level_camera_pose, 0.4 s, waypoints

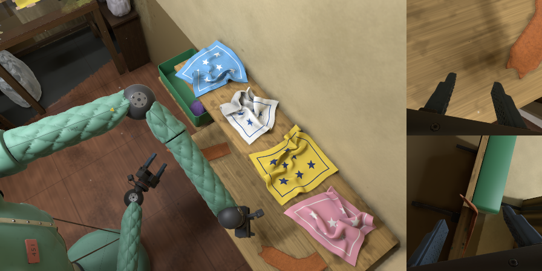R -232 1304 497, 49 0 87, -43 -87 25, 80. L 173 1228 184, 46 89 -3, -3 -2 -100, 52. Base. Camera 2079, -2 90 43, 100 2 0
R442826374549500587457413525080 L543807296546589497497498400052 B500500500

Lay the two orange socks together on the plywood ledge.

R442826374549500587458413524080 L555809283549586487477499403052
